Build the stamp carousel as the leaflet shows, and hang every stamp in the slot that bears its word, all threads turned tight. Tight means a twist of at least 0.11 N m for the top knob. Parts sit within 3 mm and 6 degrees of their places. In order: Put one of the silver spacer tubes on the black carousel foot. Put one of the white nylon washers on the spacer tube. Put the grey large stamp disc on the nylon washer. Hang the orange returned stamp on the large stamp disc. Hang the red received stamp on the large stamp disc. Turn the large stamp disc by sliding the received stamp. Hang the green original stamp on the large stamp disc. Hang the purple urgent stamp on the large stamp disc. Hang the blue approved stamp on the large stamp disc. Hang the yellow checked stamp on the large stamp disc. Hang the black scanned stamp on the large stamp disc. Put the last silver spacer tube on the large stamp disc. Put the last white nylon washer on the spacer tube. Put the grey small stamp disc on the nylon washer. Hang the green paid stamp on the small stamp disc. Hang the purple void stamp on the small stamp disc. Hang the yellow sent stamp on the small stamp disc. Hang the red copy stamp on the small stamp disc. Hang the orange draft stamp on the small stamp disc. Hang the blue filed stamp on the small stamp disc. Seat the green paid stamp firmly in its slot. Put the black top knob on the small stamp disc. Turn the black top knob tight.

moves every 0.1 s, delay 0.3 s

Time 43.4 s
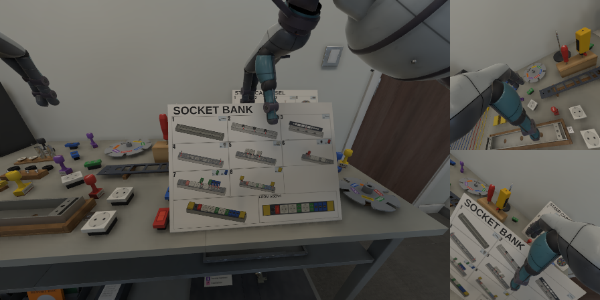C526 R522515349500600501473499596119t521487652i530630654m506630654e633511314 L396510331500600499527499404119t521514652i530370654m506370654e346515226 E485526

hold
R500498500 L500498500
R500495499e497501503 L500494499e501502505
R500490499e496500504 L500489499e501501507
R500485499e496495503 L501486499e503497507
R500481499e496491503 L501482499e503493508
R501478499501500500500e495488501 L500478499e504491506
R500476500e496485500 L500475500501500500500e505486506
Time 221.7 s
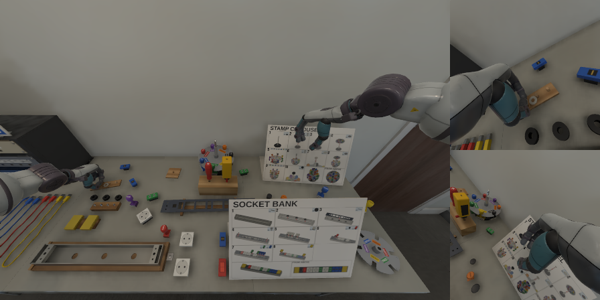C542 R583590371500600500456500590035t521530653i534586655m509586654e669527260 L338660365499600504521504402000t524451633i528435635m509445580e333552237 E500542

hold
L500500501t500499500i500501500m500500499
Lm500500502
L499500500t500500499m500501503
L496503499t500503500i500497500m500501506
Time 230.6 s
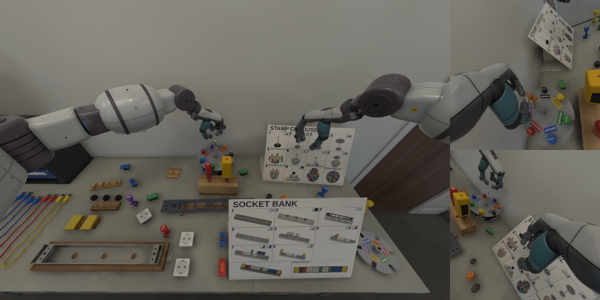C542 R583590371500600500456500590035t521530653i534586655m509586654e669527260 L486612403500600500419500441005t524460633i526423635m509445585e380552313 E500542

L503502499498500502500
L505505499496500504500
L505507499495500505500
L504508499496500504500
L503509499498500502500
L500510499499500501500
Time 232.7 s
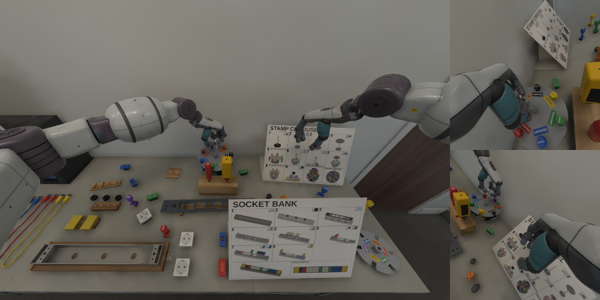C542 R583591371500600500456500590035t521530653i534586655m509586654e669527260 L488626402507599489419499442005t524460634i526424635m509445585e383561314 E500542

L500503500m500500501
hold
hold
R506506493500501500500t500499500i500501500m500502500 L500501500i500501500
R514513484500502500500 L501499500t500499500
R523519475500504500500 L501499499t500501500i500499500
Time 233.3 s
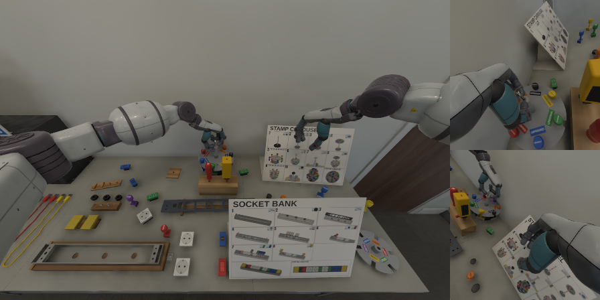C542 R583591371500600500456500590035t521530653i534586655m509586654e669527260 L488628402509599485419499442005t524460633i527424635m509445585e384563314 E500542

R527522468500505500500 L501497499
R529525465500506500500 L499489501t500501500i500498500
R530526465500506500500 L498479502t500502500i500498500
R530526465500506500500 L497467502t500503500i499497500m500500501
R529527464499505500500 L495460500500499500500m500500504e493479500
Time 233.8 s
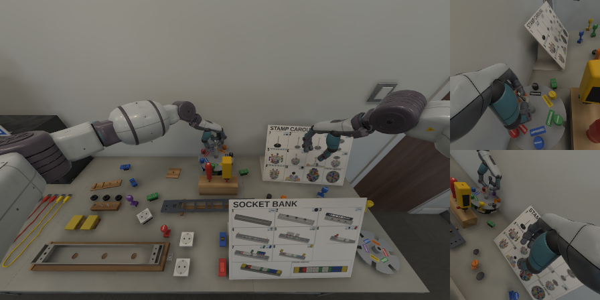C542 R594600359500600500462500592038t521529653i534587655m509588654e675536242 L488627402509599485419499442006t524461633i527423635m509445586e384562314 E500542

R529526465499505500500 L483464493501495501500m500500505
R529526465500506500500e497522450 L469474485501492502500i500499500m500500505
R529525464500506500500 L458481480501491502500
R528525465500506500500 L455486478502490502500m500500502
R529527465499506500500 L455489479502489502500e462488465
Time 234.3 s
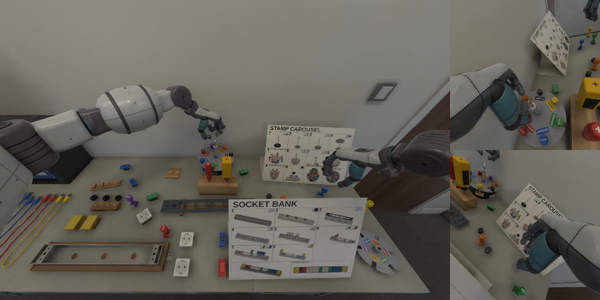C542 R610614339500600500472500596038t521529653i534587655m509588654e676546214 L482610400508599487422499438010t524464633i526420635m509446590e375552309 E500542

R530527465499505500500 L456489480501489502500e466487466
R531527465500505499500 L457490479501489502500m500500501e468489464
R530526465500506499500 L457489479502490503500
R529526465499506500500e485506459 L456488478502490503500
R529526465499506500500e486497464 L455489479501489502500
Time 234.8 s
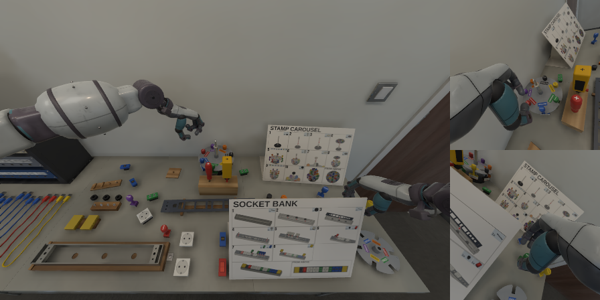C542 R627629320499600500482500598038t521529653i534587655m509588654e671554186 L458602388507599492436499423011t524464633i526420635m509446592e356546290 E500542

R529525467500506500500e491479474 L455489479501489502500
R527524469500505499500e496467485 L456490479501490503500
R521519476500504499500e499469493 L458490481501490503500
R515513483499503500500e500478497 L462490483501490502500
R508508491e501488501 L470494486501493502500
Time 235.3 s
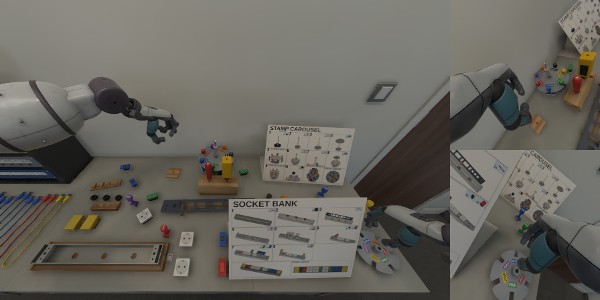C542 R643643302499600500493500600038t521529653i534587655m509588654e666547169 L434596376504600498453500412011t524464633i526420635m509446593e342542267 E500542

L479495490501495502500
L489497495
R500501500
hold
hold
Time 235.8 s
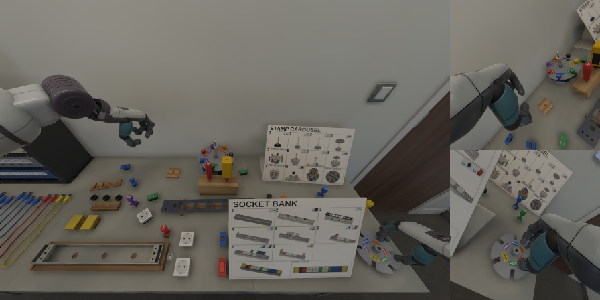C542 R649648296500600500497500600038t521529653i534587655m509588654e666542169 L417592369501600501466501406011t524464633i526420635m509446593e337541254 E500542

hold
R494507503e504499507
R488514506501501500500e507500515
R490518505e507500517
R496519502e506499515
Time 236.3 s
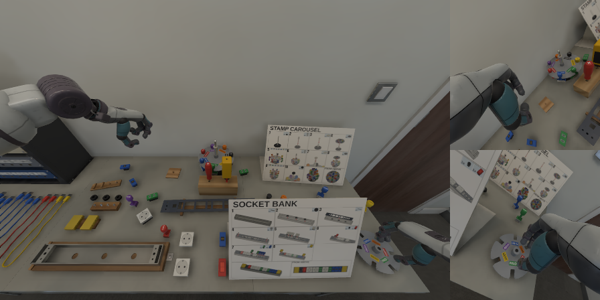C542 R649648296500600500497500600038t521529653i534587655m509588654e666541170 L417592368500600500466500406011t524464633i526420635m509446593e337540254 E500542

R499512500e504498511
Re501499503
hold
R500500500
Rt500502500i500498500m500499500
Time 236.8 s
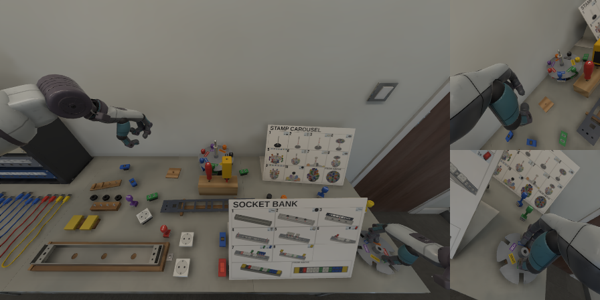C542 R645656297500600500497500600038t521529653i534587655m509588654e669541176 L417592368500600500466500406011t524464633i526420635m509446593e337540254 E500542

Rt500506500i500495500m500495500
hold
Rt500505500i500495500m500495500
Rt500504500i500495500m500495500
Rt500504500i500495500m500495500
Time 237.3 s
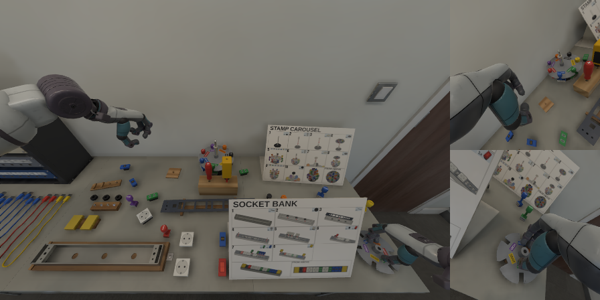C542 R645656297500600500497500600032t521532653i534584655m509585654e669541176 L417592368500600500466500406011t524464633i526420635m509446593e337541254 E500542

Rt500504500i500495500m500495500
Rt500504500i500495500m500495500
Rt500505500i500495500m500495500
Rt500499500i500497500m500495500
Rt500501500m501500500
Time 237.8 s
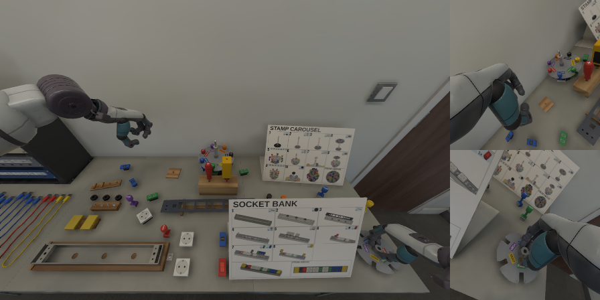C542 R645656297500600500497500600018t521538653i534577655m509577654e669541177 L417592368500600500466500406011t524464633i526420635m509446593e337541254 E500542

Rt500507498i499497499m500499499
Rt501513496i499495498m500497498
hold
Ri499494498m500495498
hold
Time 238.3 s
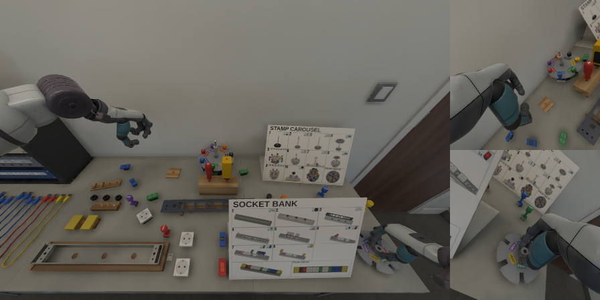C542 R645656297500600500497500600015t521540653i534574655m509575654e669541177 L417592368500600500466500406011t524464633i526420635m509446593e337541254 E500542

R500498500
R500488500e500488500
R500477500e499480499
R500466500
R499458500499501500500t502511498i498493498m499494498
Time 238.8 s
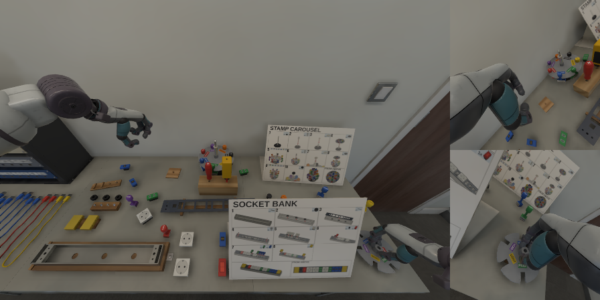C542 R645655297500600500497500600013t521541653i534574655m509575654e669539176 L417592368500600500466500406011t524464633i526420635m509446593e337540254 E500542

R500451500499502499500t502513497e492478483
R500447500500502500500t502514496i498492497m499493497e489482481
R500445500500502500500e489483481
R500446500500502500500e489485483
R500445501500502500500e489487484
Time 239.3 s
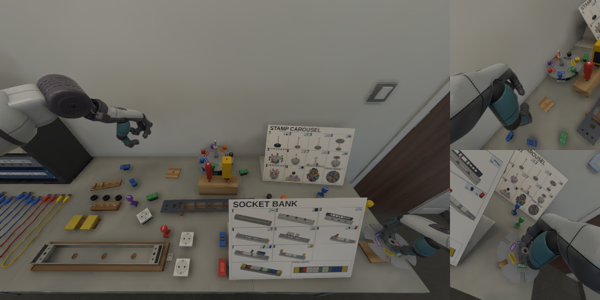C542 R645633297501600500499500600013t521541653i534574655m509574654e665527169 L417592368500600500466500406011t524464633i526420635m509446593e337541254 E500542

R499446501499502500500e491490486
R498446502499502500500e493493489
R494447504500502501500e496496494
R484454512500503501500e504499507
R473463520500503500500e512502521
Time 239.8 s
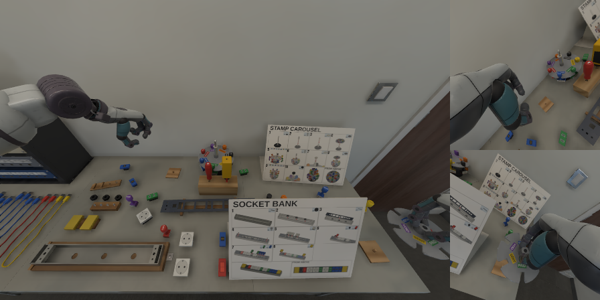C542 R645603297501600500503500600012t521541653i534574654m508574654e660521161 L417592368500600500466500406011t524464633i526420635m509446593e337540254 E500542

R463479527499502500500e519505536
R458491531499502500500e524508545
R455498532500502500500e524512555
R455499532500502500500e523513561
R455501531500502500500e521518565
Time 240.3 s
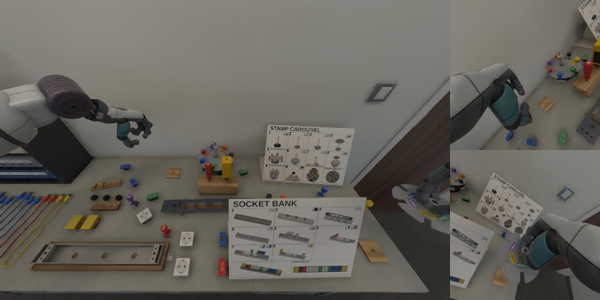C542 R631583306500600500508500600012t521541653i534574654m508574654e667522174 L417592368500600500466500406011t524464633i526420635m509446593e337540254 E500542

R455499531501502500500
R454500531500502500500
R454501531500502500500
R455500532500502499500
R455500531500502499500
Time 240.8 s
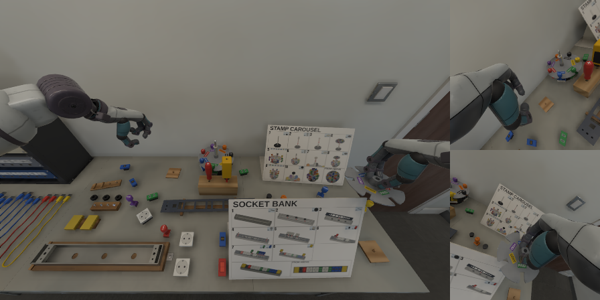C542 R606583323500600500512500599012t521541653i534574654m508574654e676532211 L417592368500600500466500406011t524464633i526420635m509446593e337541254 E500542

R455500531500502500500
R455500531500502500500e482521577
R454500531501502499500
R454500531501502499500e472512571
R454500531500502500500e469509566
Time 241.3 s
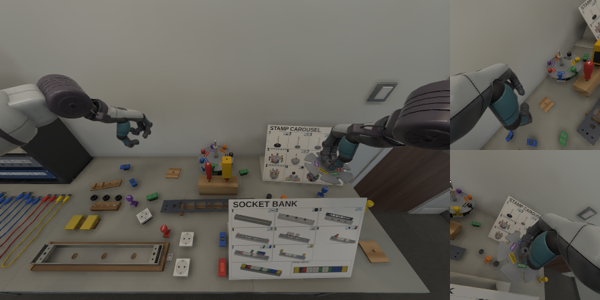C542 R581583340500600499517501599012t521541653i534574654m508574654e671545254 L417592368500600500466500406011t524464633i526420635m509446593e337541254 E500542

R455499532500502500500e466508562
R455501531e463509558
R455500531501502499500e461507554
R455500530
R455499531501502500500
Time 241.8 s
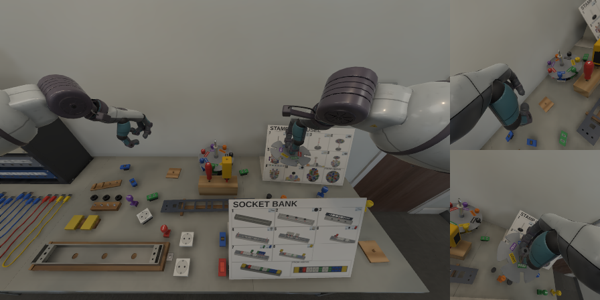C542 R556583357500600499521501598012t521541653i534574654m508574654e653551290 L417592368500600500466500406011t524464633i526420635m509446593e337541254 E500542

R455501531500502500500
R455500531501502500500
R454499531501502500500
R455500531501502500500
R455501531501502500500
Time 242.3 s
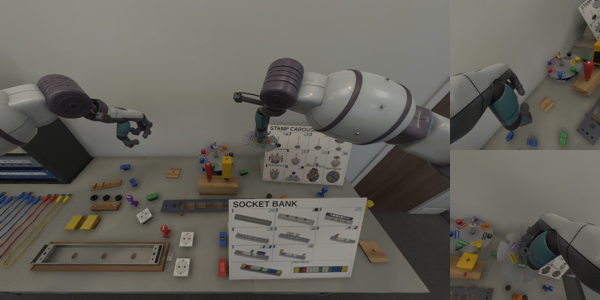C542 R531583374501600499525501597012t521541653i534574654m508574654e629553314 L417592368500600500466500406011t524464633i526420635m509446593e337540254 E500542

R455504531501502501500
R456510530501502501500
R460518528501503500500
R467529524
R474536519502502500500
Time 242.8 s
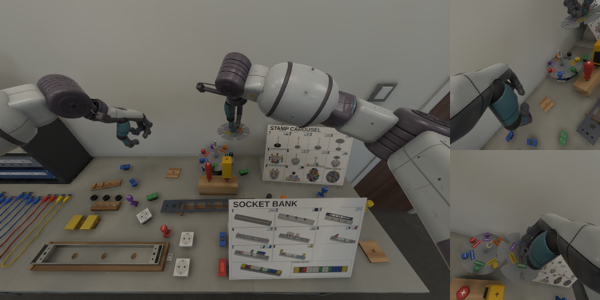C542 R506584390500600499529501596012t521541653i534574654m508574654e602553329 L417592368500600500466500406011t524464633i526420635m509446593e337541254 E500542

R483533513
R490524508501501501500
R496513504
hold
hold
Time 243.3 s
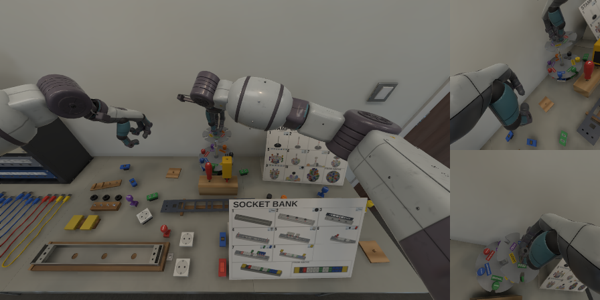C542 R490599401501600499532501595012t521541653i534574654m508574654e588559333 L417592368500600500466500406011t524464633i526420635m509446593e337540254 E500542

hold
hold
R499506500501500500500t501512497i499493498m500495498
R498512500502500500500t501510497i499494498
R499514500t501509498i499495499m500496499e500511498
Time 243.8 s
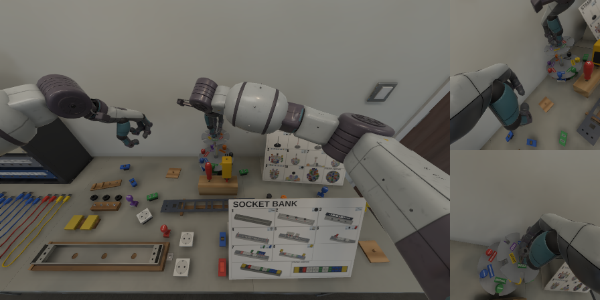C542 R490602401500600500532500595012t521541653i534574654m508574654e588560333 L417592368500600500466500406011t524464633i526420635m509446593e337541254 E500542

R500512500t501508498m500497499
R500512500
R500513500t501507498
R500517500
R500519500i500496499
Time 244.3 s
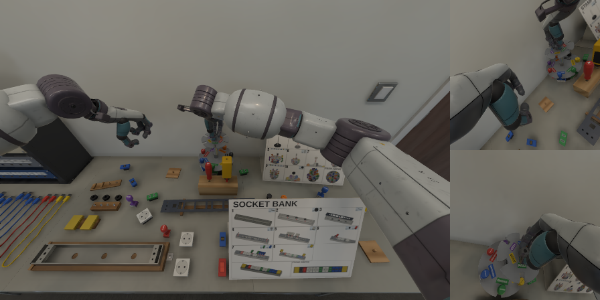C542 R489608401500600501532499595013t521541653i534574655m509574654e588564332 L417592368500600500466500406011t524464633i526420635m509446593e337540254 E500542

R500516499t501507499
R500511499m500497499
R500506500t501506499
hold
hold
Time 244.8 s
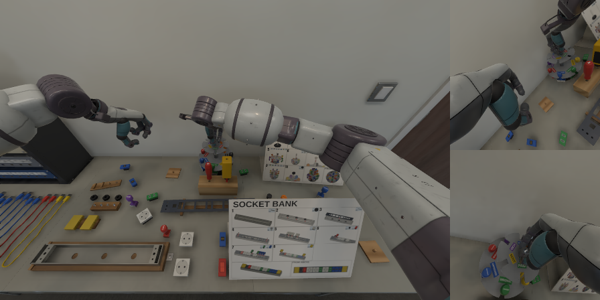C542 R489616401500600501532499595013t521540653i534574655m509574654e588567331 L417592368500600500466500406011t524464633i526420635m509446593e337540254 E500542

R500504500
Rm500498499
hold
Rt500505499i499497499
R500501500t500502500i500499500m500499500
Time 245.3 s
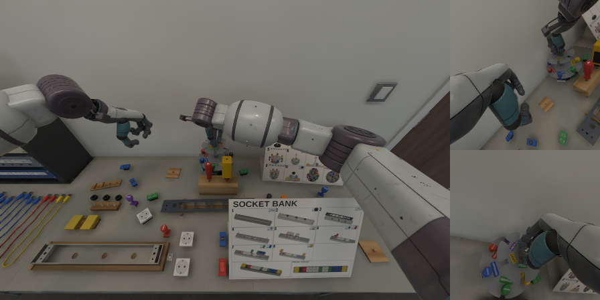C542 R489616402500600502532498595013t521540654i534574655m509574654e588567332 L417592368500600500466500406011t524464633i526420635m509446593e337541254 E500542

R500499500t500499500i500501500m500500501
Rm500501500
R500498500t500499500i500501500m500501500
R500488500t500499500i500501500m500502500
R503479499500501500500t500497500i500503500m500504500
R517481492500505500500t500493500i499508500m500507500
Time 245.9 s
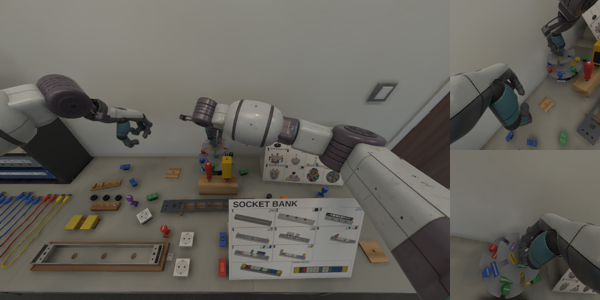C542 R489616401500600501532499595016t521539654i535575655m509575654e588567332 L417592368500600500466500406011t524464633i526420635m509446593e337540254 E500542

R533492484499509500500t500492500i499510500m500509500e527486494
R544502479499512500500t500492500i499509500m500508500e535486490
R549507477499514500500e538483488
R550511476499514500500e538486486
R550510477499514500500e535483486
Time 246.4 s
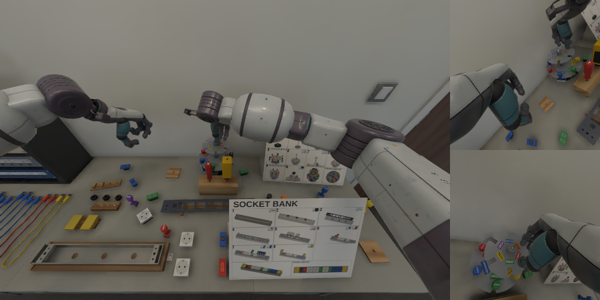C542 R501610396500600501543499590034t521531654i534585655m509585655e598561330 L417592368500600500466500406011t524464633i526420635m509446593e337541254 E500542

R549510477499514499500e535488484
R549510477499514499500e533487483
R550511476498514500500e533487481
R550509476499515500500e533493478
R550511475499515499500e531493478
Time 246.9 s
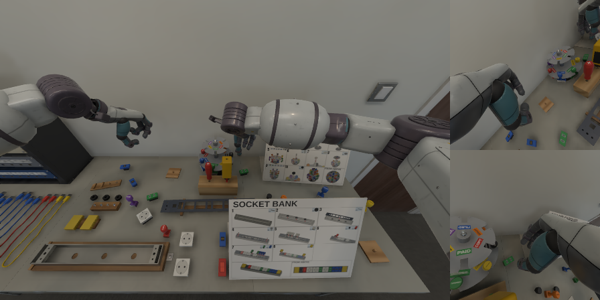C542 R528615383500600502565499576038t521528654i533587655m509587655e618554321 L417592368500600500466500406011t524464633i526420635m509446593e337541254 E500542

R550511476499514499500e530488478
R550511477498514499500e531493475
R549510477498514500500
R549510476499514500500
R550511476499514499500
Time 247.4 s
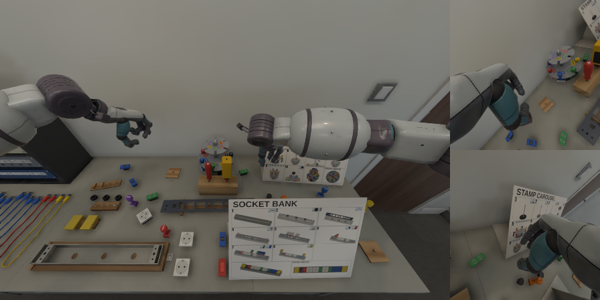C542 R556621371500600501583500556038t521528654i533587655m509587655e636549309 L417592368500600500466500406011t524464633i526420635m509446593e337541254 E500542

R550510476499514499500
R549510477499514500500
R548510477500514500500
R549510477500514499500e523497466
R549511476499514499500
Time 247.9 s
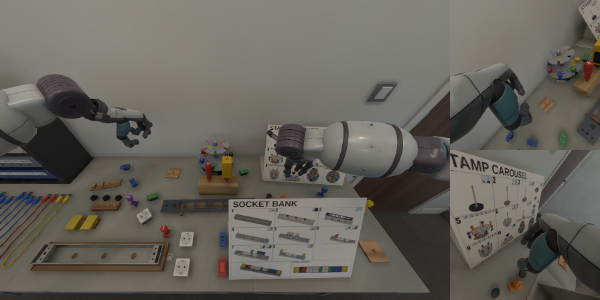C542 R583627358499600500595501532038t521528654i533587655m509587655e652551290 L417592368500600500466500406011t524464633i526420635m509446593e337541254 E500542

R548510476499514500500
R548510477499514500500
R549510477499514499500
R548510477500514499500
R544509479500513500500
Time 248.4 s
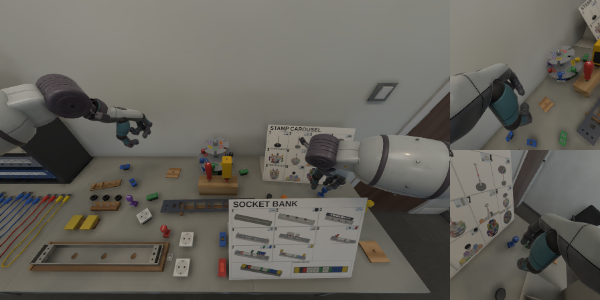C542 R610632346499600500600501506038t521528654i533587655m509587655e665550270 L417592368500600500466500406011t524464633i526420635m509446593e337540254 E500542

R535507483500510500500
R525505488499507500500
R513502494
R503500499500501499500
hold
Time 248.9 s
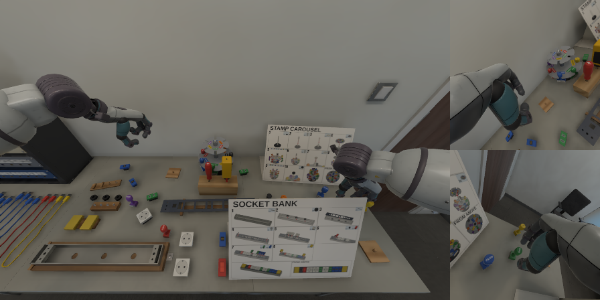C542 R631636336499600500599501485038t521528654i533587655m509587655e671549254 L417592368500600500466500406011t524464633i526420635m509446593e337540254 E500542

hold
hold
R503507502t500503500i500497500m500498500
R505514504e498499506
R504519504e497501508
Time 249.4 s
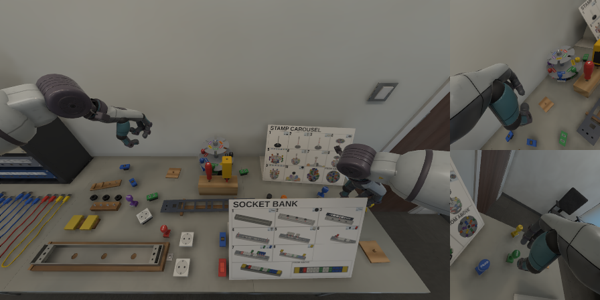C542 R632636335499600500599501484038t521528654i533587655m509587655e671549254 L417592368500600500466500406011t524464633i526420635m509446593e337540254 E500542

R502519504
R501518501t500501499
R501513500500500499500
R501508499
hold
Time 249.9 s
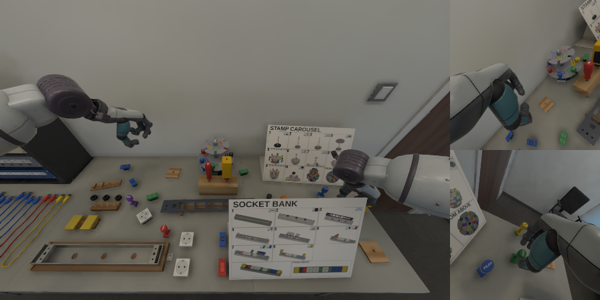C542 R634646337499600500599500484033t521531654i533584655m509585654e670550257 L417592368500600500466500406011t524464633i526420635m509446593e337540254 E500542

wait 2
Rt500502500i500495499m500497500
Rt500504500i500493499m500495500
Ri500494500
Rt500503500i500496500m500495500
Rt500503500i500496500m500495500
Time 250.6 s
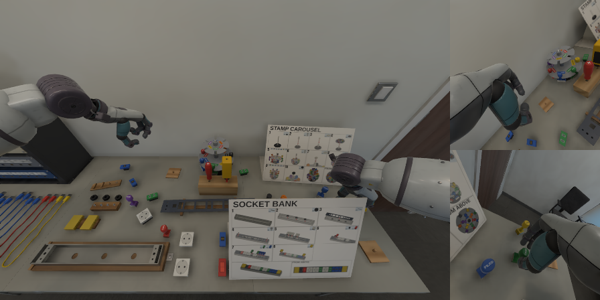C542 R634648337500600500599500484030t521533653i533582655m509583655e670551258 L417592368500600500466500406011t524464633i526420635m509446593e337540254 E500542

Rt500503500i500495500m500495500
Rt500503500i500495500m500495500
Rt500499500i500501500m500498500
Rt500503499i500499499m500499499
Rt501507498i499498499m500498498
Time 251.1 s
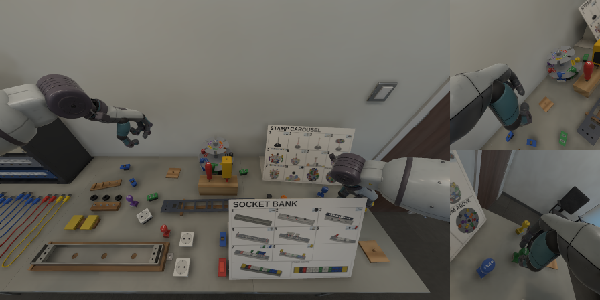C542 R634648337500600500599500484019t521537653i534575655m509576655e670551258 L417592368500600500466500406011t524464633i526420635m509446593e337540254 E500542

hold
hold
R500493500i500497499
R500481500
R500468500500499500500t500506499
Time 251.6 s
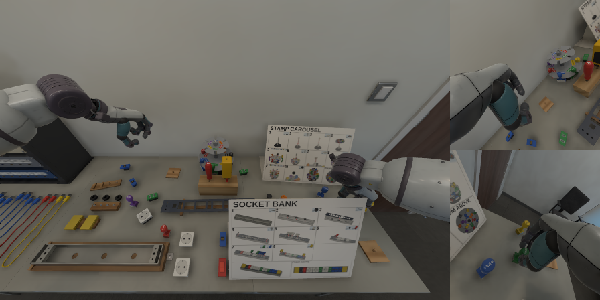C542 R634648337500600500599500484017t522537653i533575655m509575654e670551258 L417592368500600500466500406011t524464633i526420635m509446593e337540254 E500542

R500456500500497500500
R500448500500495500500m500497499
R499446501500493500500t500507498i499496499
R496447503499492500500t500508498m500496499
R491449507499492500500
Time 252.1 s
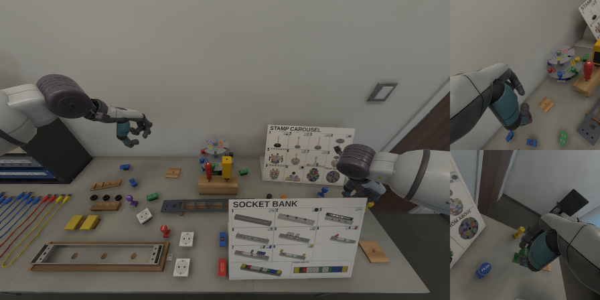C542 R634632337500600500599500487017t522538653i534574654m509575654e672546252 L417592368500600500466500406011t524464633i526420635m509446593e337540254 E500542

R481457515500491500500e498490511
R468470524500491500500
R459483530499491500500
R456494532499492500500
R456500532500492500500
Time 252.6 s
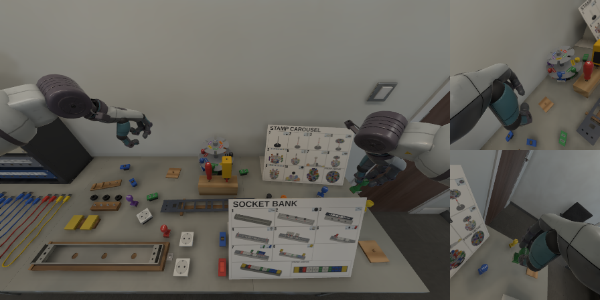C542 R628605342500600501600500502016t521538653i534574654m509575654e671541255 L417592368500600500466500406011t524464633i526420635m509446593e337541254 E500542

R456501532500493501500
R455500531500493501500e476493546
R455500531501492500500e473479545
R455499532501492500500e470470544
R455500532500493501500e468474542
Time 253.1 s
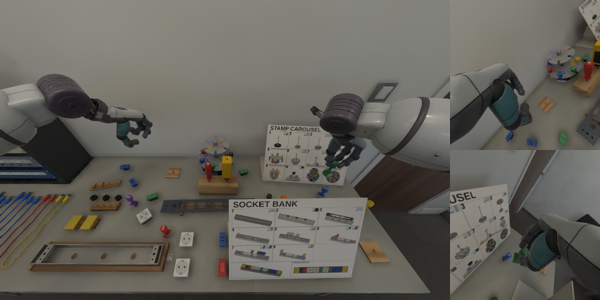C542 R603603358500600499599500517016t521538653i534574654m509575654e660541281 L417592368500600500466500406011t524464633i526420635m509446593e337540254 E500542

R455500530500493501500e467478539
R454499527501492500500e465480537
R451499521501492500500e467488533
R448499516501493501500e466495531
R446500510500493501500e464488529
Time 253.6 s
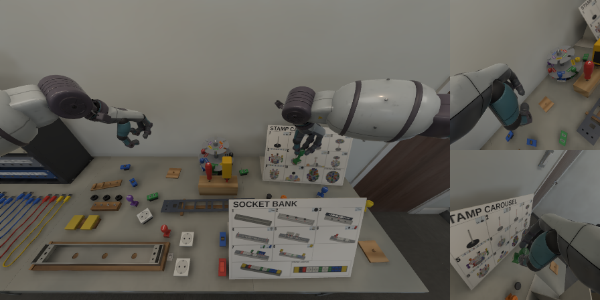C542 R578603375500600499595500531016t521538653i534574654m509575654e641528304 L417592368500600500466500406011t524464633i526420635m509446593e337541254 E500542

R446500505500492500500e463484527
R446499501501492500500e464488524
R446500499500493501500e465494522
R446499499500493501500
R446501498500493500500
